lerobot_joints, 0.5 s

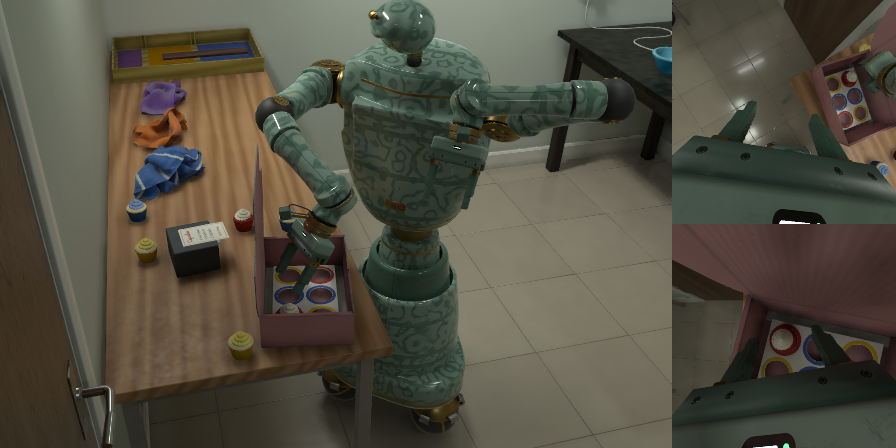R joints 107 2 -110 68 -138 97 76, 644 -55 125, 45 -30 -84, -58 -81 -2, 74. L joints 151 55 -115 130 -112 89 44, 459 221 304, 50 -2 -86, -3 -100 0, 74. Torso joints 278. Base. Camera 1697 557 1083, -75 -36 -56, -44 90 1
{"right_j1.pos": 107.4, "right_j2.pos": 2.2, "right_j3.pos": -110.0, "right_j4.pos": 67.7, "right_j5.pos": -137.8, "right_j6.pos": 96.7, "right_j7.pos": 75.9, "right_grip.pos": 67, "left_j1.pos": 150.6, "left_j2.pos": 54.9, "left_j3.pos": -115.5, "left_j4.pos": 129.5, "left_j5.pos": -112.2, "left_j6.pos": 89.3, "left_j7.pos": 43.5, "left_grip.pos": 67, "t1.pos": 277.9, "forward.pos": 0.0, "left.pos": 0.0, "turn_left.pos": 0.0}

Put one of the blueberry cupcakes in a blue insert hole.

{"right_j1.pos": 114.5, "right_j2.pos": 15.8, "right_j3.pos": -110.8, "right_j4.pos": 103.3, "right_j5.pos": -140.0, "right_j6.pos": 111.9, "right_j7.pos": 99.2, "right_grip.pos": 67, "left_j1.pos": 150.7, "left_j2.pos": 54.8, "left_j3.pos": -115.5, "left_j4.pos": 129.5, "left_j5.pos": -112.2, "left_j6.pos": 89.4, "left_j7.pos": 43.6, "left_grip.pos": 67, "t1.pos": 277.8, "forward.pos": -0.1, "left.pos": 0.0, "turn_left.pos": 0.0}
